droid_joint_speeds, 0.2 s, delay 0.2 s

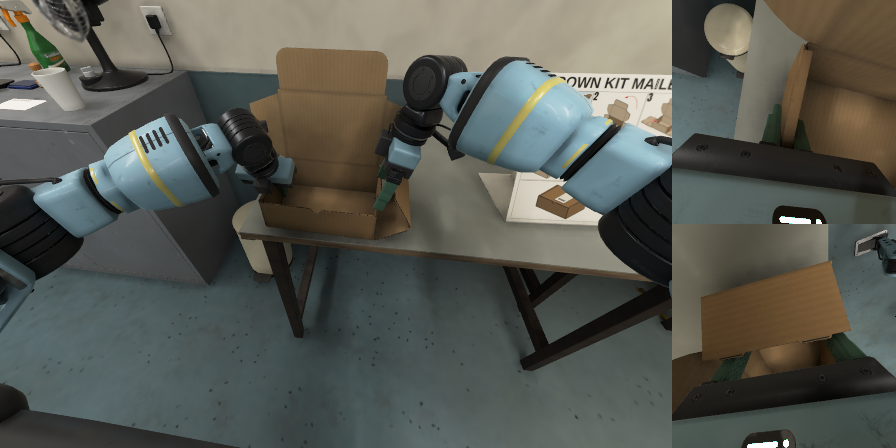R joints 124 11 -84 58 97 -85 140, 640 -30 888, 1 25 -97, -100 5 0, 95. L joints 110 35 -76 86 59 -77 48, 676 210 825, 44 -1 -90, -3 -100 0, 10. Torso joints 314. Base. Head 8 47. Camera 218 10 1215, 68 9 -73, 13 -99 0

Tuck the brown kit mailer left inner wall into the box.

[0.00, 0.00, 0.00, 0.01, 0.00, 0.00, 0.01, 0.14, 0.02, 0.03, -0.06, 0.03, 0.00, 0.06, 0.03, 0.78, 0.000, 0.000, 0.000, 0.00, 0.00, 0.00]
